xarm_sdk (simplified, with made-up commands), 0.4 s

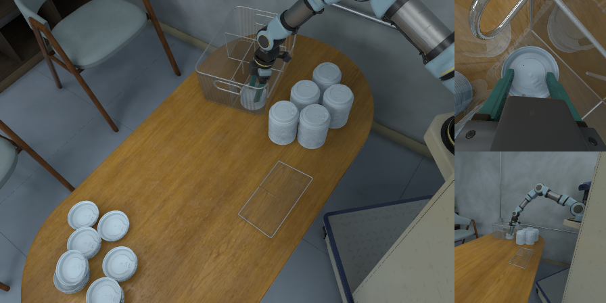R 608 -593 46, 25 1 -97, 8 -100 1, 55. Camera 742 303 1096, 0 -54 -84, -99 14 -9
arm.set_servo_cartesian([607.8, -592.6, 46.5, 179.5, -14.3, 4.8])
arm.set_gripper_position(588)

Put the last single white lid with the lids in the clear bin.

arm.set_servo_cartesian([607.5, -592.9, 46.5, 179.5, -14.3, 4.8])
arm.set_gripper_position(482)
